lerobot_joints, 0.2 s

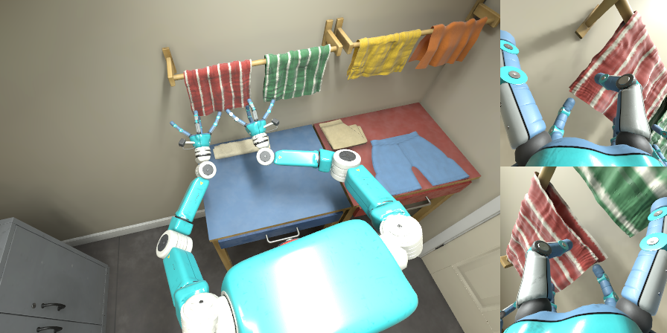R joints 73 24 -67 75 -49 -69 -74, 688 -71 1143, 87 -1 49, 49 1 -87, 46, tips 0 -30 123, 97 0 107, 0 30 123, -84 0 117. L joints 55 23 -37 75 -74 -34 -70, 715 130 1135, 85 -16 49, -49 7 87, 46, tips 0 30 123, 98 0 107, 0 -29 123, -85 0 117. Torso joints 412. Base. Camera -52 158 1868, 54 -16 -83, -34 -94 -5
{"right_j1.pos": 72.7, "right_j2.pos": 23.8, "right_j3.pos": -67.4, "right_j4.pos": 75.2, "right_j5.pos": -49.3, "right_j6.pos": -68.7, "right_j7.pos": -73.8, "right_grip.pos": 37, "right_thumb_x.pos": 0.0, "right_thumb_y.pos": -30.2, "right_thumb_z.pos": 123.3, "right_index_x.pos": 96.8, "right_index_y.pos": 0.0, "right_index_z.pos": 107.3, "right_middle_x.pos": 0.0, "right_middle_y.pos": 29.6, "right_middle_z.pos": 123.2, "right_ring_x.pos": -84.2, "right_ring_y.pos": 0.0, "right_ring_z.pos": 117.1, "left_j1.pos": 55.2, "left_j2.pos": 23.2, "left_j3.pos": -37.3, "left_j4.pos": 74.8, "left_j5.pos": -73.6, "left_j6.pos": -33.6, "left_j7.pos": -69.8, "left_grip.pos": 36, "left_thumb_x.pos": 0.0, "left_thumb_y.pos": 30.1, "left_thumb_z.pos": 122.9, "left_index_x.pos": 97.5, "left_index_y.pos": 0.0, "left_index_z.pos": 106.8, "left_middle_x.pos": 0.0, "left_middle_y.pos": -29.3, "left_middle_z.pos": 123.2, "left_ring_x.pos": -85.0, "left_ring_y.pos": 0.0, "left_ring_z.pos": 116.6, "t1.pos": 412.5, "forward.pos": 0.0, "left.pos": 0.0, "turn_left.pos": 0.0}

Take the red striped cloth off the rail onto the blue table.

{"right_j1.pos": 72.9, "right_j2.pos": 23.8, "right_j3.pos": -67.2, "right_j4.pos": 75.0, "right_j5.pos": -49.1, "right_j6.pos": -68.4, "right_j7.pos": -74.0, "right_grip.pos": 37, "right_thumb_x.pos": 0.0, "right_thumb_y.pos": -29.4, "right_thumb_z.pos": 123.0, "right_index_x.pos": 98.0, "right_index_y.pos": 0.0, "right_index_z.pos": 106.2, "right_middle_x.pos": 0.0, "right_middle_y.pos": 29.9, "right_middle_z.pos": 123.3, "right_ring_x.pos": -84.5, "right_ring_y.pos": 0.0, "right_ring_z.pos": 116.9, "left_j1.pos": 55.5, "left_j2.pos": 23.2, "left_j3.pos": -37.1, "left_j4.pos": 74.7, "left_j5.pos": -73.1, "left_j6.pos": -33.4, "left_j7.pos": -70.3, "left_grip.pos": 37, "left_thumb_x.pos": 0.0, "left_thumb_y.pos": 29.9, "left_thumb_z.pos": 122.9, "left_index_x.pos": 98.4, "left_index_y.pos": 0.0, "left_index_z.pos": 105.9, "left_middle_x.pos": 0.0, "left_middle_y.pos": -29.6, "left_middle_z.pos": 123.2, "left_ring_x.pos": -85.2, "left_ring_y.pos": 0.0, "left_ring_z.pos": 116.5, "t1.pos": 412.4, "forward.pos": 0.0, "left.pos": 0.0, "turn_left.pos": 0.0}
